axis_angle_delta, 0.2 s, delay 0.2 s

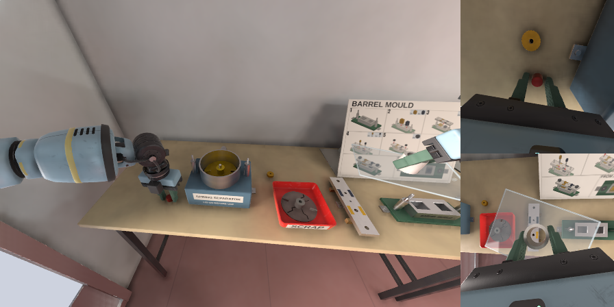R 514 -415 221, 46 7 -88, 19 -98 2, 41. L 536 229 15, 0 0 -100, -11 -99 0, 33. Base. Head 2 39. Camera 223 3 467, 78 3 -63, 4 -100 0

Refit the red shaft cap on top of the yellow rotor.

right position: 0.0 0.0 0.1; gripper: 3.2
left position: 0.0 0.0 0.0; gripper: 0.0
base: 0.0 0.0 0.0
